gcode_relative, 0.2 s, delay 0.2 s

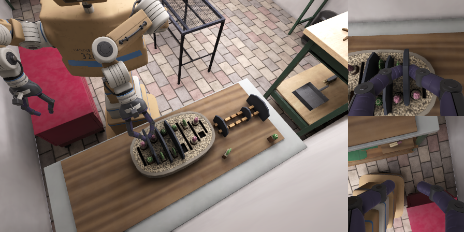R 367 -249 222, 25 0 -97, 0 -100 0, 31, tips 0 -24 146, 0 24 147. L 575 138 262, 62 21 -75, 28 -96 -4, 1, tips 0 9 145, 0 -9 146. Base. Camera 820 168 872, -44 12 -89, 22 98 3

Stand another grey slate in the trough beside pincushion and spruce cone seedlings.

T1 G91 G1 X0.3 Y0.5 Z0.0 A0.0 B0.0 C0.0 S31.0
T2 G91 G1 X2.3 Y-9.0 Z-40.1 A0.0 B0.0 C0.0 S0.0
